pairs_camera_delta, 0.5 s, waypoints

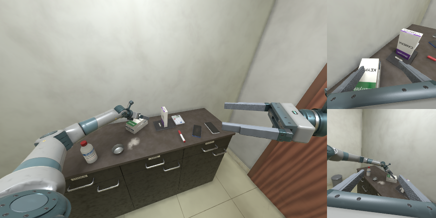R 217 20 372, -86 -7 50, 47 -46 75, 128. L -195 70 960, 35 20 91, 91 17 -38, 128. Camera 696, 0 -86 -51

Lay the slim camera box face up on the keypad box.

R: position x=+1 y=+0 z=+0 rotation rx=+0.1 ry=+0.0 rz=+0.0 | L: position x=+200 y=-43 z=-81 rotation rx=-10.4 ry=-32.0 rz=-15.2
